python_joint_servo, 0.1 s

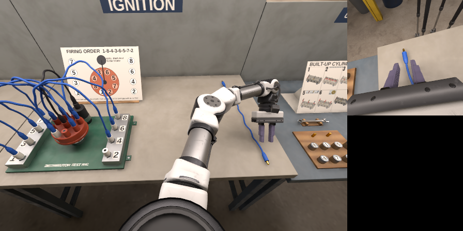R joints 13 86 98 49 -130 -102 -63, 622 -411 73, -69 2 -72, 2 100 0, 28. Torso joints 663. Base. Head -2 47. Camera 250 -3 635, 68 -2 -73, -3 -100 0
arm.servo_j([0.230, 1.492, 1.716, 0.860, -2.274, -1.786, -1.092])
arm.gripper.move(0.028)
torso.move(0.663)
base.move(0.000, 0.000, 0.000)
head.move(-0.029, 0.821)

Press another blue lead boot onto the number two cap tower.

arm.servo_j([0.236, 1.495, 1.746, 0.855, -2.291, -1.763, -1.077])
